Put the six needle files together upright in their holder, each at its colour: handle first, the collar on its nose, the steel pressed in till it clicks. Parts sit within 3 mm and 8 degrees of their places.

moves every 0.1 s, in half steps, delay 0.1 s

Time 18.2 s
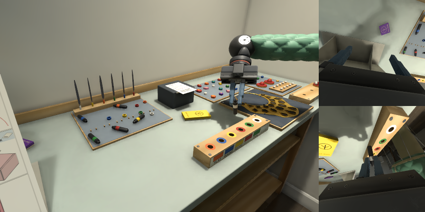C527 R566568380476568431589488457013e695523375 L396534332500600500581500559110e389495206

R581498489477498523500
R557502491479498522500
R537504493482498520500
R517502496489500513500
R505500497
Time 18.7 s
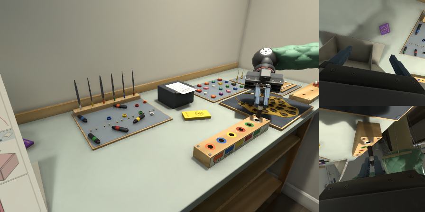C527 R583569378464548420591499459013e712517364 L396534332500600500581500559110e389495206

R500496497
hold
hold
hold
R499496496
R498494494
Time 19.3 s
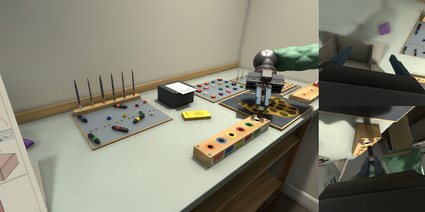C527 R583569378464547419591500459013e712516363 L396534332500600500581500559110e389495206

hold
hold
hold
R498508497502498499500
R496516498
R496518498
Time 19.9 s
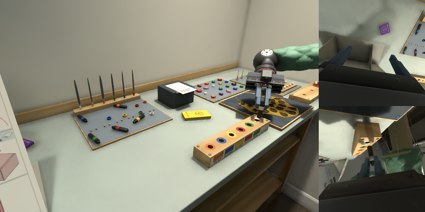C527 R583569378464547419591500459013e712517363 L396534332500600500581500559110e389495206

R498514497
R499514496
R500516497
R500518497
R500518497
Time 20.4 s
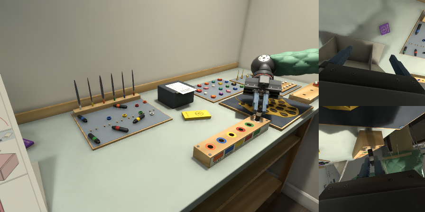C527 R582574378465547419592500460013e711519364 L396534332500600500581500559110e389495206

R500512497
R500508497
hold
hold
R500500497500500500513
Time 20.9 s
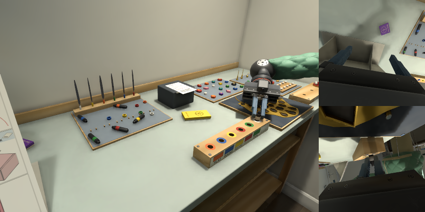C527 R582578378465547419592500460013e710520364 L396534332500600500581500559110e389495206

hold
hold
hold
R499494498502500499500
R499482506507500495500
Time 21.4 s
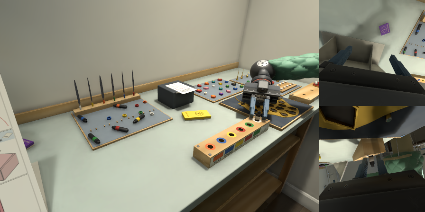C527 R582578378465547419592500460026e710520364 L396534332500600500581500559110e389495206

R498470514511500492500
R481468521521500488500
R460474526529500482500
R437478525533500481500e443514543
R421484517533500481500
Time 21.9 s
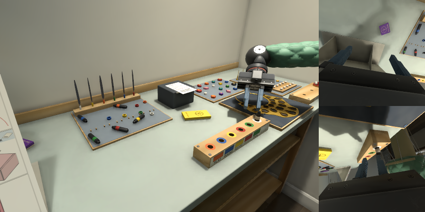C527 R576572383471564429591496459026e707519367 L396534331500600500581500559110e389495206

R410488512533502481500
R405492509532502480500
R400492505535502480500
R396494503535502480500
R398496502534502483500
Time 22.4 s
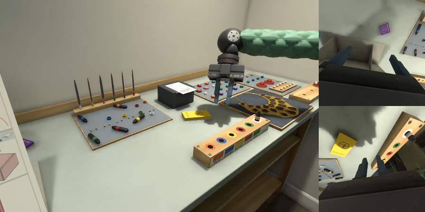C527 R552570387484587453590493456026e686525380 L396534332500600500581500559110e389495206

R395496501534502483500
R397498500534502483500e363504546
R396500498534502483500e360498541
R394500499534504483500
R398502499533504484500
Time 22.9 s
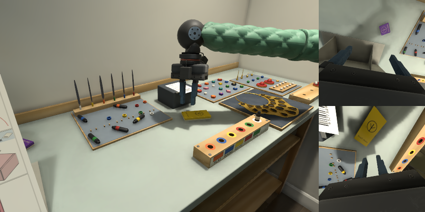C527 R523571388499598482587492452026e653526393 L396534332500600500581500559110e389495206

R400504498536502484500
R403506498536502484500
R406508499536502484500e357486503
R412512497536502484500e364468499
R422516497536502484500e372450496
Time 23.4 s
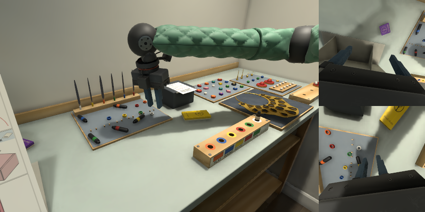C527 R496573388515598513585494448026e617523397 L395534331500600500581500559110e389495206

R434518500534502486500e384462489
R455522503531502488500e407468487
R475522503524500493500e430468488
R492510503515500497500e461476493
Re479498495
